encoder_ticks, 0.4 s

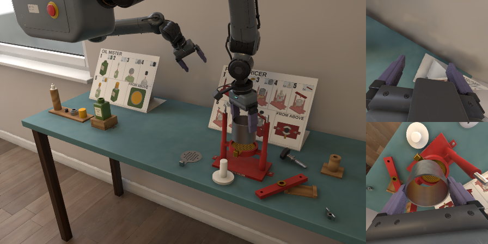R joints 9 110 -68 119 -25 -11 132, 208 -562 1057, 11 -7 -99, 52 85 0, 86. L joints 51 0 -63 72 -45 -53 136, 576 -156 1115, 49 -33 -81, 26 -83 50, 94. Torso joints 657. Base. Camera -709 -900 1549, 75 48 -45, 53 -85 -2
2154,3297,1276,3398,1767,1928,3552,86,2624,2043,1336,2863,1531,1444,3594,94,657,0,0,2048

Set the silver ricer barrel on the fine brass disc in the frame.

2166,3226,1315,3363,1708,1887,3648,76,2624,2043,1335,2862,1532,1444,3593,94,657,0,0,2048
